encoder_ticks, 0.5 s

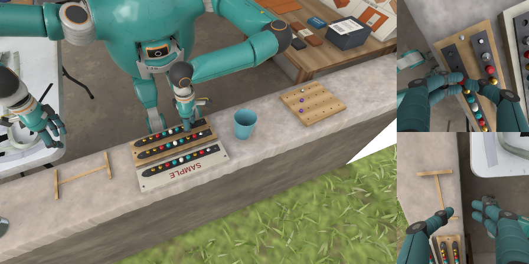R joints 90 118 -62 126 107 -78 -146, 381 -398 122, -1 1 -100, -100 0 1, 33, tips 0 -25 145, 12 24 146, -12 24 147. L joints 111 42 -77 110 -94 87 68, 427 8 33, -1 1 -100, 91 -42 -1, 2, tips 0 11 129, 12 -8 131, -12 -8 131. Torso joints 330. Base. Camera 901 -101 679, -55 16 -82, 36 93 -5
3075,3386,1347,3482,3264,1163,385,33,0,-25,145,12,24,146,-12,24,147,3316,2527,1172,3303,976,3039,2823,2,0,11,129,12,-8,131,-12,-8,131,330,0,0,2048

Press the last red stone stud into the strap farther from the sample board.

3075,3385,1347,3481,3264,1162,385,33,0,-26,145,12,24,146,-12,24,147,3306,2522,1164,3298,962,3031,2821,0,0,8,128,12,-5,129,-12,-6,129,330,0,0,2048
